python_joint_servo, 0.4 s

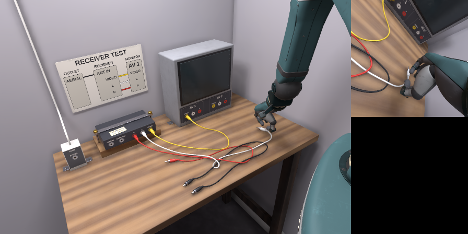R joints 54 48 119 -22 -21, 349 -401 46, -18 -13 -98, 79 -61 -7, 12, tips 18 27 106, 18 66 107, 6 43 74. Torso joints 717. Camera 151 368 568, 54 -66 -52, -80 -59 -8
arm.servo_j([0.949, 0.843, 2.081, -0.391, -0.374])
arm.gripper.move(0.012)
arm.move_thumb(0.018, 0.027, 0.106)
arm.move_index(0.018, 0.066, 0.107)
arm.move_middle(0.006, 0.043, 0.074)
torso.move(0.717)

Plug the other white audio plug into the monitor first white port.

arm.servo_j([1.023, 0.915, 2.201, -0.782, 0.428])
arm.gripper.move(0.013)
arm.move_thumb(0.017, 0.027, 0.107)
